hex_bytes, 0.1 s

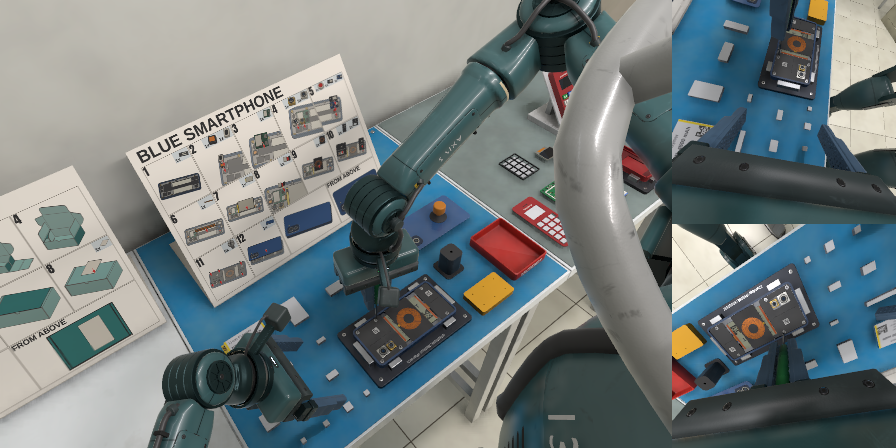R 20 637 408, 0 100 0, -93 0 -36, 12. L -75 659 301, 52 76 38, 59 0 -81, 100. Base. Camera 1525, -5 75 66, 100 7 0

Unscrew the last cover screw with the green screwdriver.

8007FA7FE7FE7FFADAFFF800800800800800800174800800800
